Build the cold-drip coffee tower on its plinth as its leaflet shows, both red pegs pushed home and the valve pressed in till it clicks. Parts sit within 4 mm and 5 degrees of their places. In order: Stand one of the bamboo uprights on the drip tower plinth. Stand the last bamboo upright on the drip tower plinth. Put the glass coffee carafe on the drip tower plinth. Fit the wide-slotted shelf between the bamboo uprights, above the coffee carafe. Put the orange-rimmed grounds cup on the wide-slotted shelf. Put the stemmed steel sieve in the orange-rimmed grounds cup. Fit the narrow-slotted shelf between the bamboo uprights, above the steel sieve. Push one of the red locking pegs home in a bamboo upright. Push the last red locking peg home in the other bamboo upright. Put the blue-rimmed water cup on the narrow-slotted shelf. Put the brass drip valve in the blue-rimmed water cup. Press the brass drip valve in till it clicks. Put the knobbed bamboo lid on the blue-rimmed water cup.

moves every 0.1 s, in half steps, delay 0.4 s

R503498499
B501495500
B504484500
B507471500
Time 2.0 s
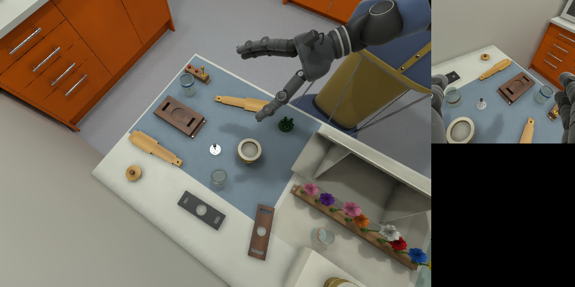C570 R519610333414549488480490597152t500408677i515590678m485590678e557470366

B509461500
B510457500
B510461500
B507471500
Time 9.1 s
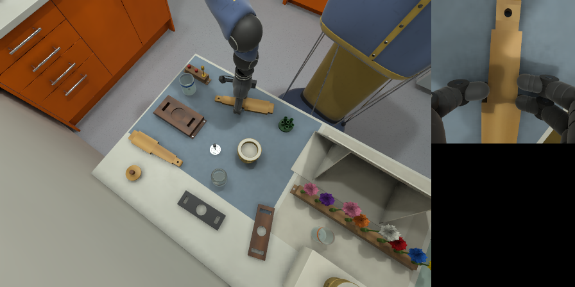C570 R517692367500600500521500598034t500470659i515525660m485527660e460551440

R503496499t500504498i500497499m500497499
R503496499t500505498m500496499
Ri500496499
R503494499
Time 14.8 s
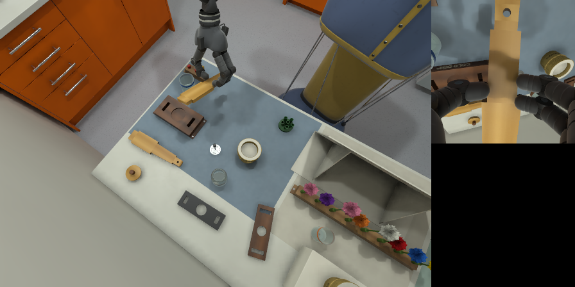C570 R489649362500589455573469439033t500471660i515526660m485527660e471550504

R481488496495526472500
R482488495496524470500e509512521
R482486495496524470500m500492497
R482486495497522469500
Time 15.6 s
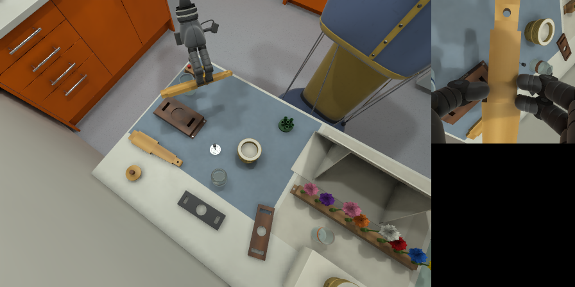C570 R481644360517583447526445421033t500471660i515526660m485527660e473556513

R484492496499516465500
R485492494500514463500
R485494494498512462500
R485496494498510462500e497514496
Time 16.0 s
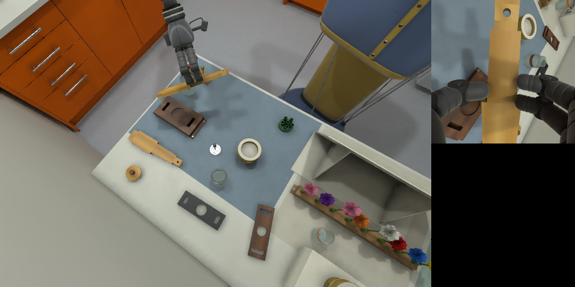C570 R477643360529576442500440420033t500471660i515526660m485527660e474560516

R487496495501510462500
R487494495501508462500
R487498495501506462500
R487500495501506462500
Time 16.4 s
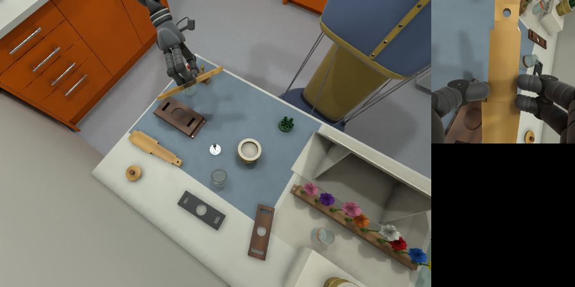C570 R474642358543566439476443421033t500471660i515526660m485527660e474563515

R488500493501504462500
R490500494504502461500
R491504492504500461500
R492504491504498461500
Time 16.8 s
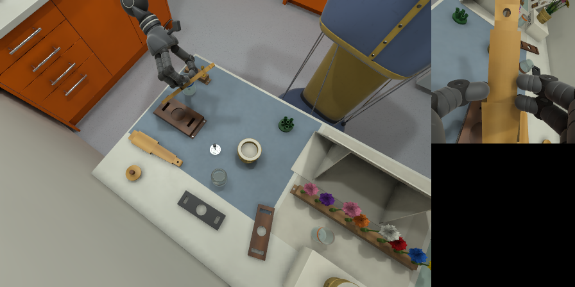C570 R471642357557553437457454423033t500471660i515526660m485527660e472567512

R492506491504498461500e485536466
R493506492503496463500e487538465
R497504496501498478500
hold
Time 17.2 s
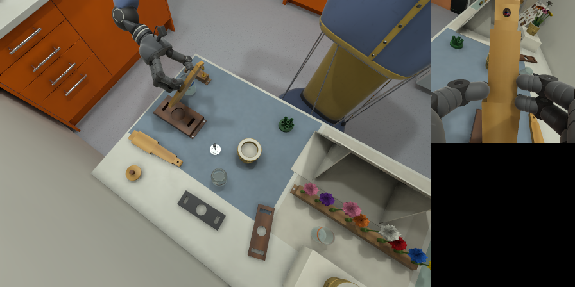C570 R469642356569537438446470422033t500471659i515526660m485527660e469573507

R504494500498500499500
hold
hold
R498502495502498485500
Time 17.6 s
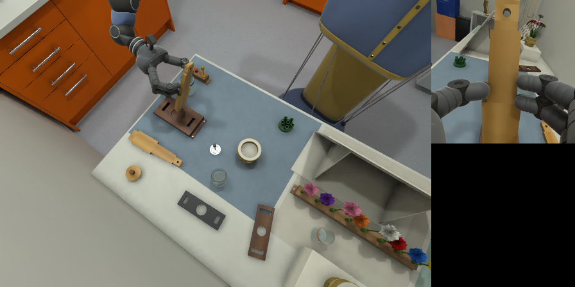C570 R467643355575525439442481421033t500471659i515526660m485527660e468577503

R496508491504494468500
R495516488506492464500
R497516489504492468500
R502510492502494476500
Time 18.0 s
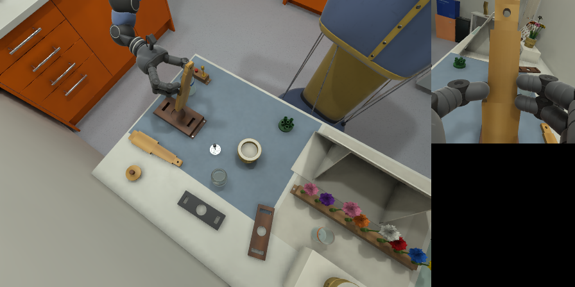C570 R467643354577522440442483420033t500471659i515526660m485527660e467579502

R504506497501496482500
R503500499
R503500499
R503496499500500500500
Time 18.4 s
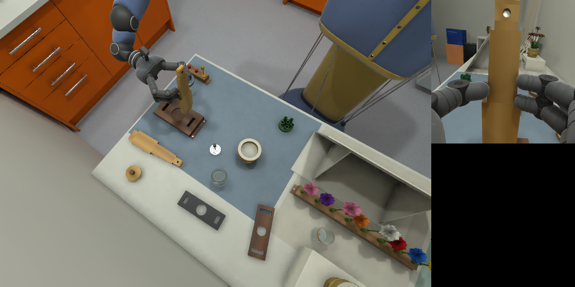C570 R466646352583505444444499417033t500471659i515526660m485527660e465591495

hold
R502496497
R503500483
R502504469
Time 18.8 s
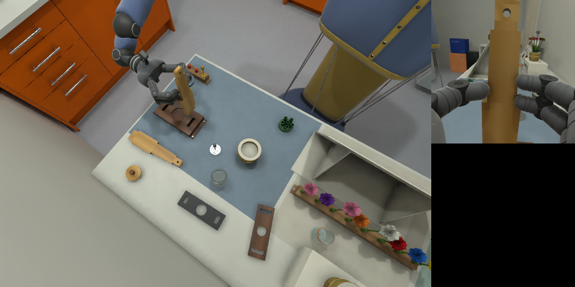C570 R466647352584502445445501416033t500471659i515526660m485527660e465593494

R503506458
R503508458502502501500
R504514472
R502520488
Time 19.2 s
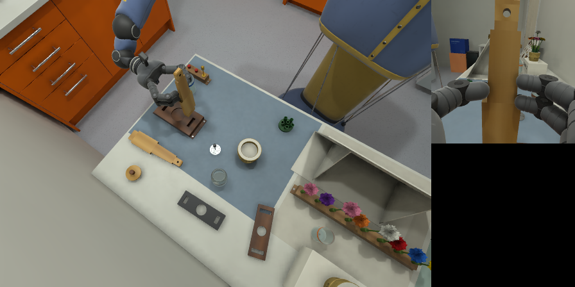C570 R466648349584502445445501416033t500471659i515526660m485527660e465594491

R502520497
R503518499
R503516499
R503516499
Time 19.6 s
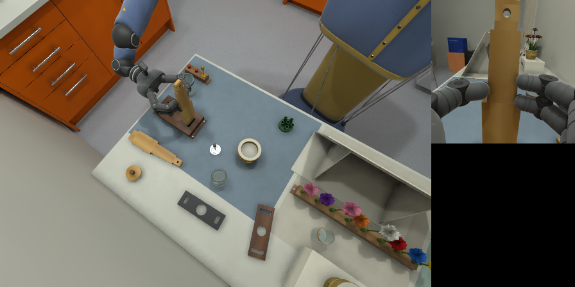C570 R466651343583503445445501417033t500471659i515526660m485527660e464597486

R502518501
R502518501
R503512499
hold
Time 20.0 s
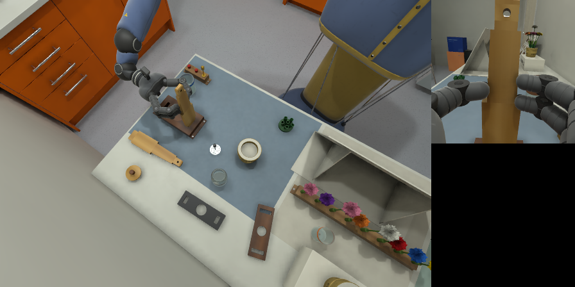C570 R466655343583503445445501417033t500471659i515526660m485527660e463599484

hold
Rt500509496i500493497m500494499
Rt500503499i500498499m500498500
Rt500499500i500501500m500501500
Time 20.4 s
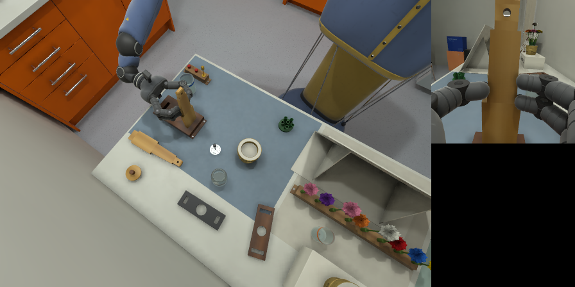C570 R466658343583503445445502417033t500471659i515526660m485527660e463600483

Rt500497500i500502500m500502500
Rt500496500i500504500m500504500
Rt500494500i500507500m500507500
hold
Rt500497499
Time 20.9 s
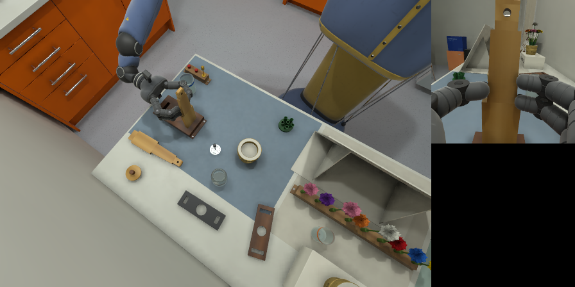C570 R466659343583503445445502417034t500470659i515526660m485527661e463599483

Rt500499499m500501499
hold
hold
R492494507
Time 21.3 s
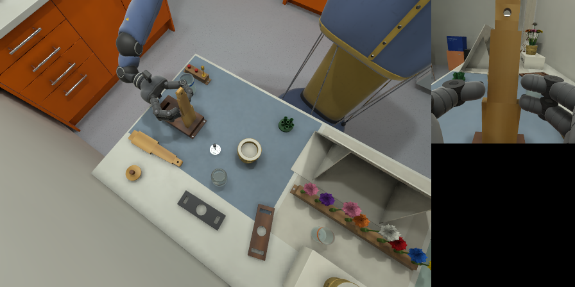C570 R466659343583503445445501417046t500465659i515533660m485534661e463600483

R480488516i500501500m500501500
R462482527501500503500
R455480532503502506500
R461480524509508517500e499440513
R475484511513514526500e498426524
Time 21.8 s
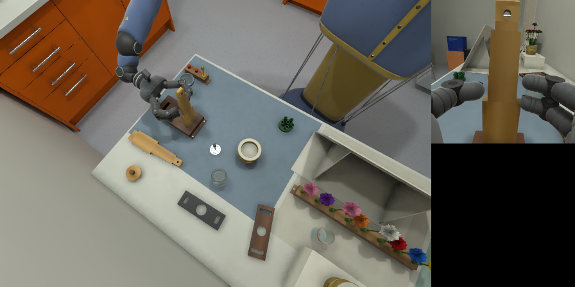C570 R464658344583503445445501417046t500464658i515533660m485533660e463599484

R485486503515516531500
R487492499516516532500
R487492495515516534500
R489494491517514535500
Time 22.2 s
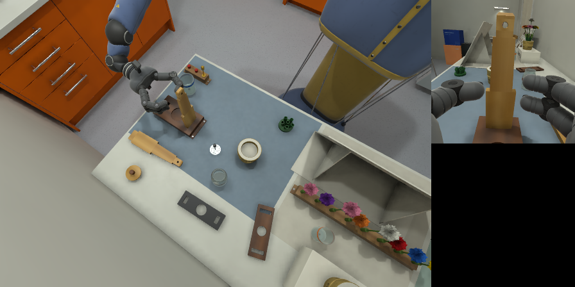C570 R455655349579514441440500420047t500464658i515534660m485534660e463587488

R490494490517514535500
R492494486517514535500
R492496482517512535500
R492496477517510535500e498454487
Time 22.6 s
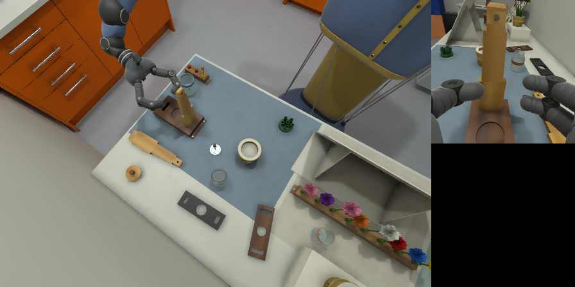C570 R452655348566538435432494427047t500464658i515534660m485534660e464574493

R491500475519510536500e497452477
R491500472519510536500e495456472
R490502469519508536500e493460459
R491504463519506536500e491460447
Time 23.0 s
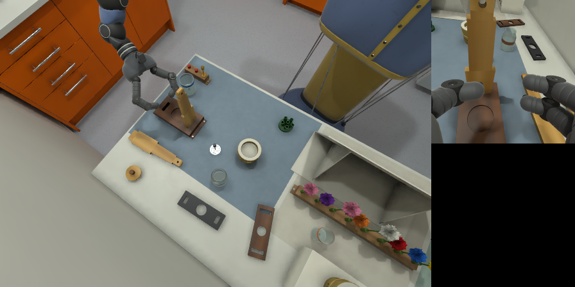C570 R449656345549559436428486432047t500464658i515534660m485534660e464565493

R492510457520502534500e489460430
R489512450521500532500e488458406
R485516441524496532500
R485522437527492529500
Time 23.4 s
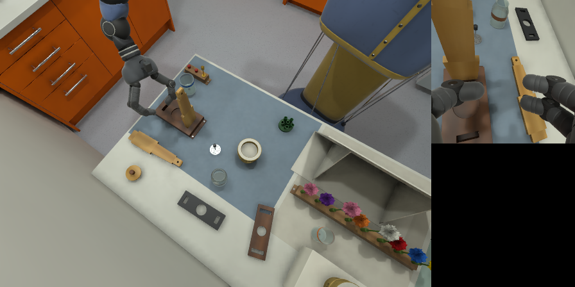C570 R445657339529577443429477433047t500464658i515534660m485534660e463556486

R487526433529490526500e494480352
R487530433532488520500e496510348
R489534441535488515500e502522341
R493536448536490513500e512522337
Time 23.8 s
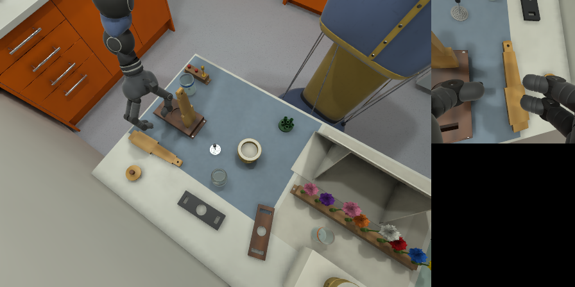C570 R441662328512590457437474427047t500464658i515534660m485534660e461547464

R498536458535494511500e518524350
R501536470532496509500e524522364
R503530483526496508500e523516394
R503520490517498507500
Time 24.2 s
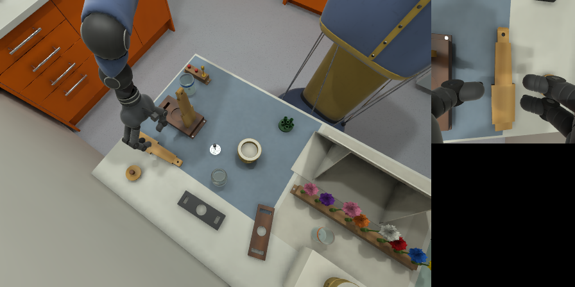C570 R437669317505598481446486417047t500464658i515534660m485534660e461549433

R505510496
R505504498503500502500
hold
hold
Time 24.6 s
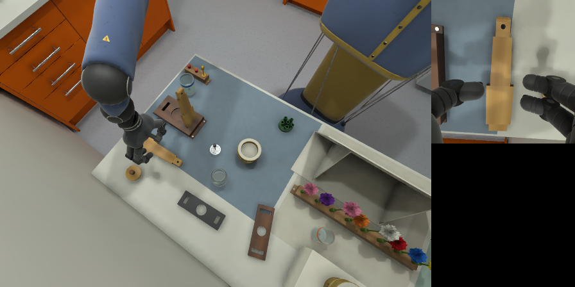C570 R436676313500600499449499414047t500464658i515534660m485534660e465551413

R501512503
R500528504
R497542505
R497546505
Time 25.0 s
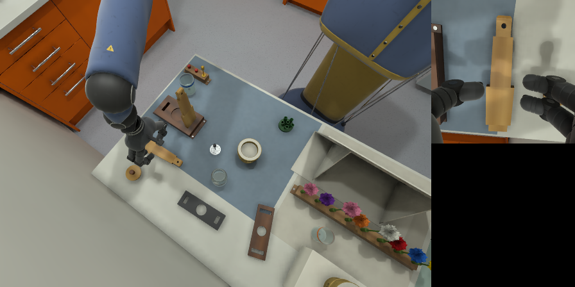C570 R437676312499600500449500414047t500464658i515534660m485534660e465551411

R500546504500500500500
R501540503t500503500i500496500m500496500e501528487
R503528499t500504500i500495500m500495500
R503520499i500495500
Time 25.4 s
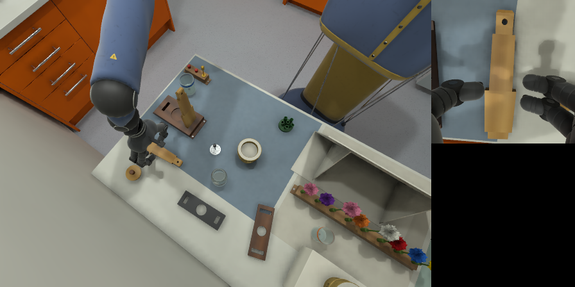C570 R436685314500600500449500414047t500464658i515534660m485534660e465557411

Rt500506500i500495500m500495500
R502500501i500495500m500495500
Rt500504500i500495500m500495500
Rt500498500i500499500m500500501
